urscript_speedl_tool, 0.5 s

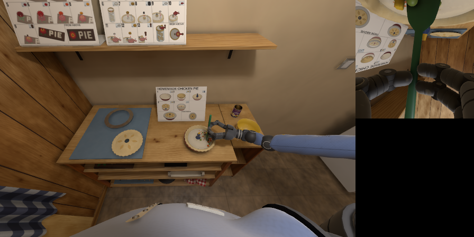R 207 668 498, -93 12 35, -35 0 -94, 5, tips 0 -15 159, 15 13 161, -15 12 160. Base. Head 0 49. Camera 836, 0 75 66, 100 1 0

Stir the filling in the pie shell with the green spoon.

speedl(in_tool([-0.006, -0.075, 0.074, 0.00, 0.00, 0.00]), a=5)
rq_move(255)
set_thumb([0.000, 0.000, 0.000])
set_index([0.000, 0.000, 0.000])
set_middle([0.000, 0.000, 0.000])
set_base([0.000, 0.000, 0.000])
set_head([0.00, 0.00])
